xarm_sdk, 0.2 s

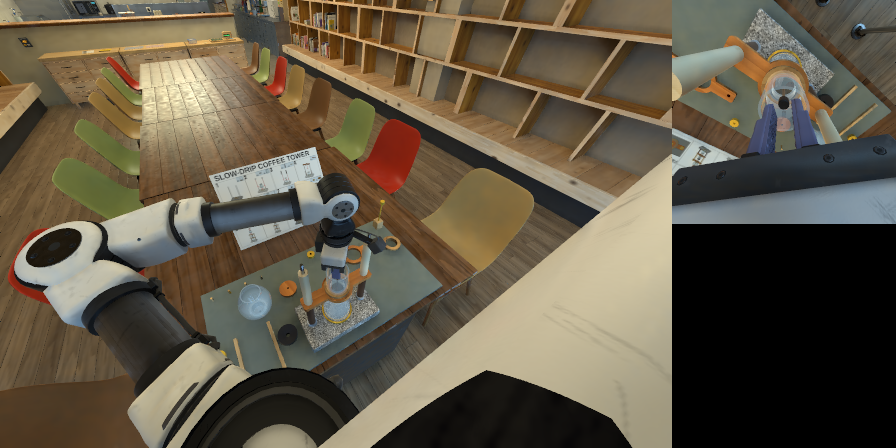R 501 -210 983, -1 0 -100, -74 67 0, 19. Base. Head -32 46. Camera 238 -43 1464, 59 -37 -72, -53 -85 0
arm.set_servo_cartesian([501.0, -210.1, 982.6, 179.8, -0.4, -132.0])
arm.set_gripper_position(148)
base.move(0.0, 0.0, 0.0)
head.move(-31.9, 46.2)

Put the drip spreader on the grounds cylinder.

arm.set_servo_cartesian([516.1, -205.1, 1006.5, 179.7, -0.4, -132.0])
base.move(-0.1, 0.0, 0.0)
